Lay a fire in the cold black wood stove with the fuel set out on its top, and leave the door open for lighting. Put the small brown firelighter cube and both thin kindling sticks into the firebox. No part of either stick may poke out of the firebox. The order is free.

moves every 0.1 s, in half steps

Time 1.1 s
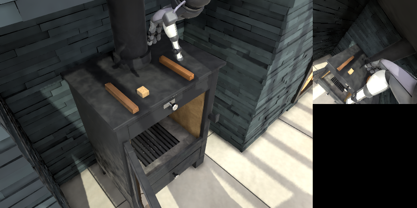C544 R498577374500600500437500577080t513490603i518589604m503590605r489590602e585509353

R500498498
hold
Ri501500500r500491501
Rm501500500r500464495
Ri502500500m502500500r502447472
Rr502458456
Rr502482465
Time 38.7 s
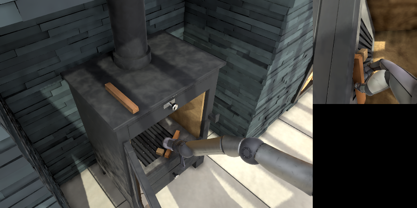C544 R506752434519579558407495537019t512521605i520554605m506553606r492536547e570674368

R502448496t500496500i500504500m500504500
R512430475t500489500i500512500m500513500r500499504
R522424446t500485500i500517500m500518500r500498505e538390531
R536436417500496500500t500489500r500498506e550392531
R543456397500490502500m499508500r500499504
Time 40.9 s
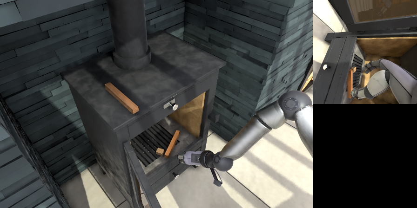C544 R523722394500580560401493509054t512506605i520572605m505573605r492534555e594631378

R500438500e504440496
R500444500e502446498
R500450498e500450500
R500450498e500452502
R498446498e500448500
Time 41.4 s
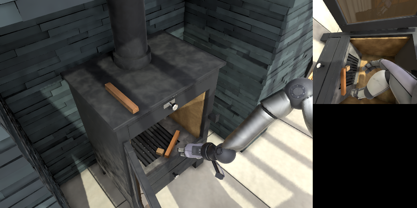C544 R523711394500580560401493509054t512506605i520572605m505573605r492534555e594619377

R500446500e500448500
R500446500e500448500
R500446500e500448500
R500446498e500448500
R500446498e500448500
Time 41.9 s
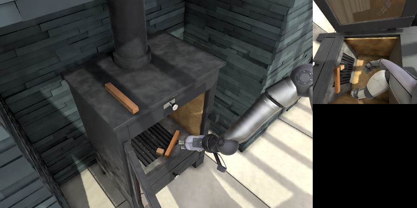C544 R523699394500580560401493509054t512506605i520572605m505573605r492534555e594607377

R500446498e500448500
R500448498e500448500
R500448498e500450500
R500450500e500450500
R498450500e500450500
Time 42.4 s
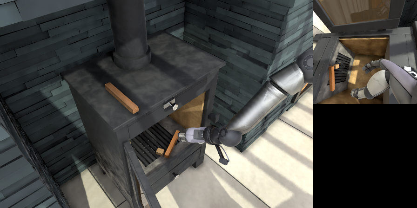C544 R523687394500580560401493509054t512506605i520572605m505573605r492534555e594595377

R498450500e500452500
R500454498e500454500
R500454498e500454500
R500456498e500456500
R500460498e498460502
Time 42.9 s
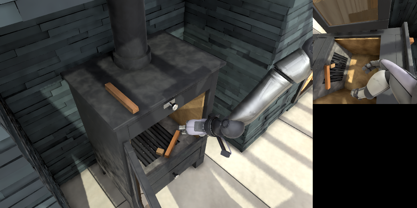C544 R523676394500580560401493509054t512506605i520572605m505573605r492534555e594585377

R500470498e498470504
Re498482504
R500494500
hold
hold
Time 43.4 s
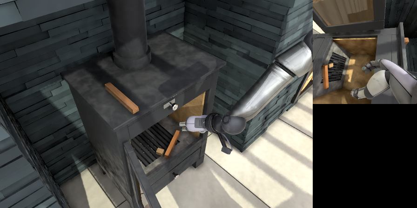C544 R523673394500580560401493509054t512506605i520572605m505573605r492534555e594581378

hold
R498472496500496500500
R498442494500490500500
R496410494500484500500
R495392492500478500500
R495380492498474502500e558418464
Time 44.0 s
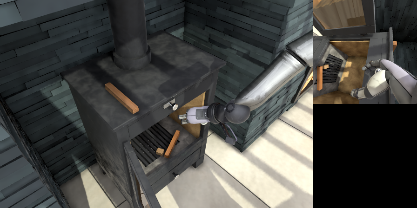C544 R522660393495580560400493501054t512506605i520572605m505573605r492534555e599571374

R495376492498470502500e561420458
R491374493498466502500e555424450
R483374493500462502500e540428441
R466382494500462502500e514440441
R446396498500460500500e485456451
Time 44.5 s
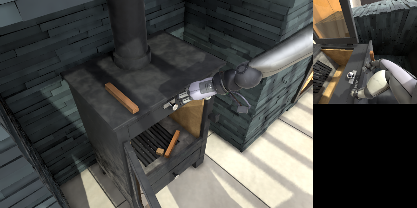C544 R519632392478580556404491475054t512506605i520573605m505573605r492534555e609554363

R418422502498460500500
R398446505498460502500
R384474506498462502500
R378490508498464502500
R376500509500466502500
